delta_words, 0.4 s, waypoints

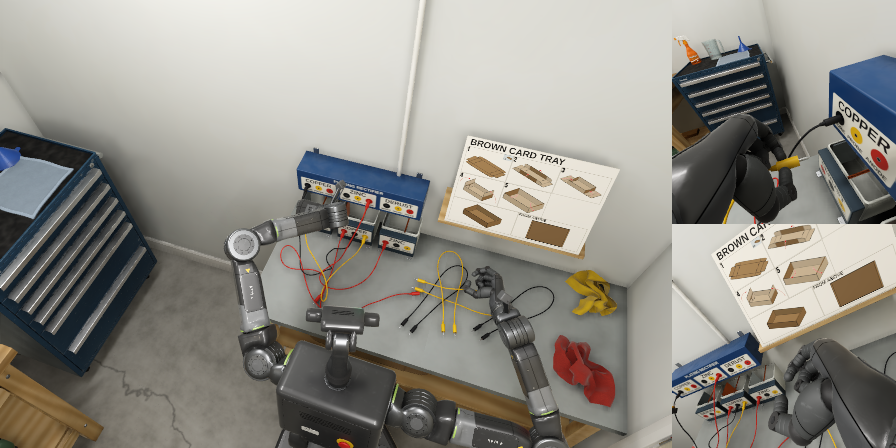R 366 1232 710, -70 42 58, 64 1 77, 9, tips 17 29 106, 18 64 108, 6 43 74, -10 40 66, -22 39 59. L -100 1362 1052, 2 89 46, 95 13 -29, 1, tips 17 -34 106, 19 -56 108, 7 -45 63, -10 -43 56, -22 -42 51. Base. Camera 1602, -1 81 59, 100 1 0

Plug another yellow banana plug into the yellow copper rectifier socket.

R away 1t500500500i500500500m500500500r500500500l500500500 L right 2 down 11 away 55 ccw 1 tipleft 1 close 1t502485493i503514491m500501500r500500500l501500501 B500500500
